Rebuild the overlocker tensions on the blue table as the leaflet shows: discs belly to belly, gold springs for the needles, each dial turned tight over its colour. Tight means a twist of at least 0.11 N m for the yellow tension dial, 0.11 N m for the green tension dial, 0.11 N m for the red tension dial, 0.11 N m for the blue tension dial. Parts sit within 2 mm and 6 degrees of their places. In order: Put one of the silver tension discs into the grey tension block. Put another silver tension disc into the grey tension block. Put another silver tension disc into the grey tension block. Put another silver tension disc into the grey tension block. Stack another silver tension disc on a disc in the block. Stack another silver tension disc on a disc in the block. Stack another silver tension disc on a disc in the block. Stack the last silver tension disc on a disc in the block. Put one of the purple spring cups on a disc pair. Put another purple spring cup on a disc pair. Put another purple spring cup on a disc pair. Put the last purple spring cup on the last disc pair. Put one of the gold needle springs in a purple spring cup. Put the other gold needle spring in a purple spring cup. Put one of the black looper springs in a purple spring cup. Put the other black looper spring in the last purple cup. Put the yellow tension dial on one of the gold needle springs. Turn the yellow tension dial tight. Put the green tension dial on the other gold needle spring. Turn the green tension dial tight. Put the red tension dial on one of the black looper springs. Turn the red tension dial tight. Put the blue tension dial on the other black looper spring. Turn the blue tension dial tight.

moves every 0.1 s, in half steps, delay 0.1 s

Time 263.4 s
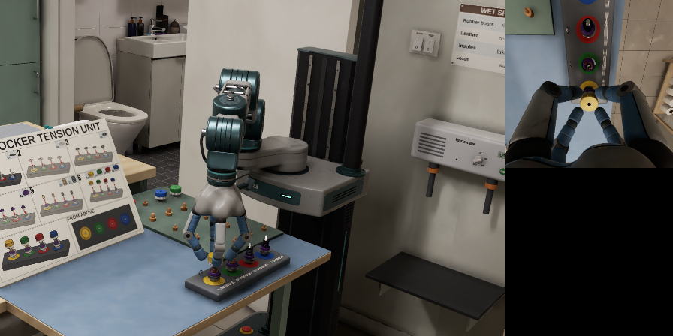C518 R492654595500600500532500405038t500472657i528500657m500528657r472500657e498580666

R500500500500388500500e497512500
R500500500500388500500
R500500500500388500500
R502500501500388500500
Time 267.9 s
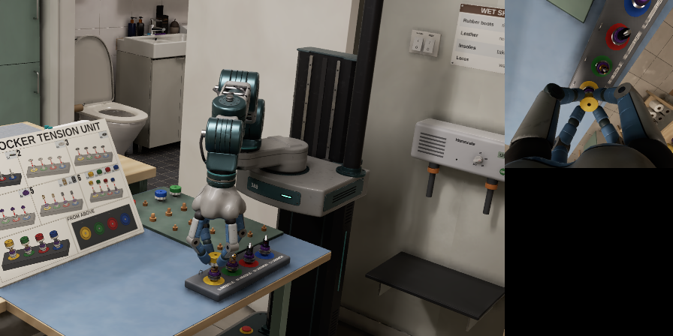C518 R492654595500600500539500408028t500477657i524500657m500523657r477500657e498580666

R501500498500614500500
R501500498500612500500
R501498498500612500500e501498498
R501498498500614500500
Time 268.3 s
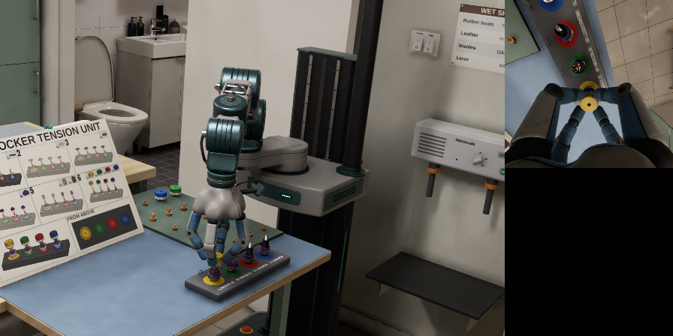C518 R492654595500600500459500409028t500477657i524500657m500524657r477500657e499578666

R501500498500614500500
R501500498498614499500
R501498498498612499500
R500498500500612500500e502494501
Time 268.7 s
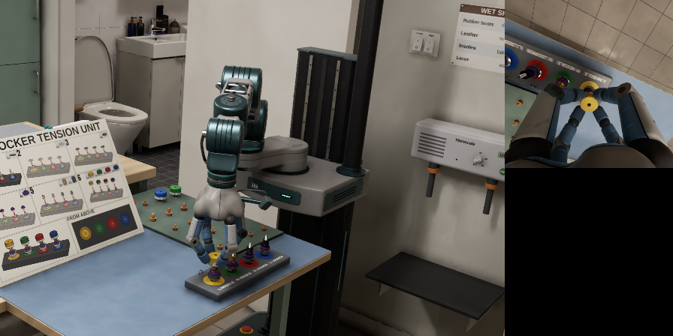C518 R492654595500600500405500468028t500477657i524500657m500524657r477500657e499577666

R501500498500614500500
R500498500500614500500
R500498500500614500500
R500500500500610500500e501496498
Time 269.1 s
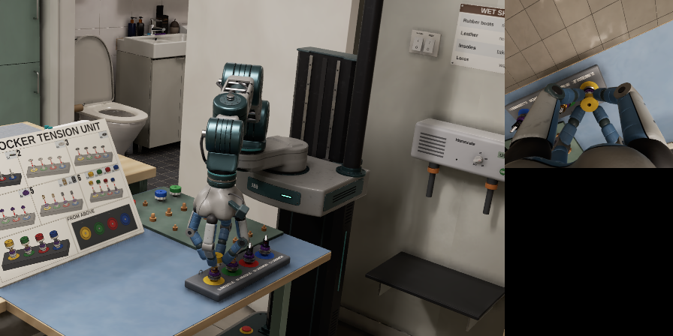C518 R493654595501600500412500547027t500478657i523500657m500524657r477500657e500575665

R500498500499594502500
R500498500500570500500
R500500500500540500500
hold
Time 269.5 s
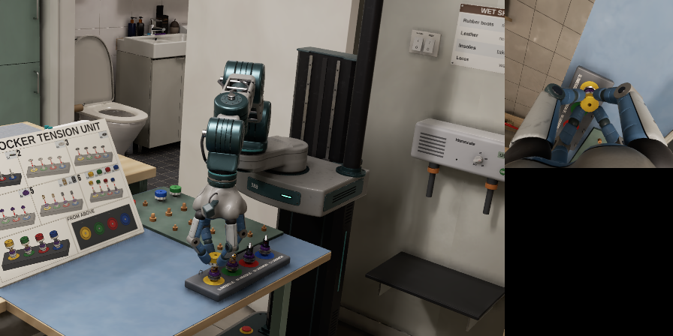C518 R493654595500600500453500588027t500478657i523500657m500524657r477500657e500574665

hold
hold
R499500502500502500500t500502499i496500499m500495498r504500498
Rt500499500i501500500m500501500r499500500
Rt500498500i502500500m500502500r498500500
